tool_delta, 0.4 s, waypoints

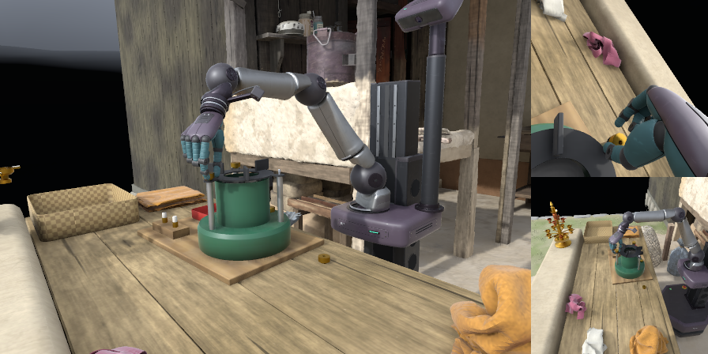R -127 139 791, 0 100 0, -35 0 -94, 15, tips 17 23 125, 15 64 124, 6 43 75, -10 40 66, -22 39 60. Base. Camera 347, -1 19 98, 100 4 0

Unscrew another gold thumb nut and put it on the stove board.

R472509500500500500497t496505499i500503501m500500500r500500500l500500500 B500500500
